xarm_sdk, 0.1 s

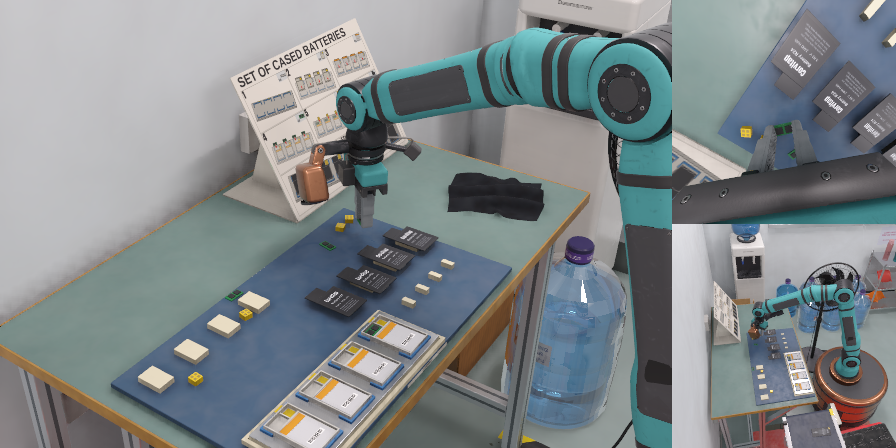R 712 -224 60, 0 0 -100, -77 64 0, 22. Camera 34 904 863, 46 -71 -53, -84 -55 0
arm.set_servo_cartesian([712.1, -223.6, 59.5, 180.0, 0.0, -129.8])
arm.set_gripper_position(173)

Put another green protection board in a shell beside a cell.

arm.set_servo_cartesian([681.5, -165.3, 66.2, 179.9, 0.1, -139.4])
arm.set_gripper_position(142)
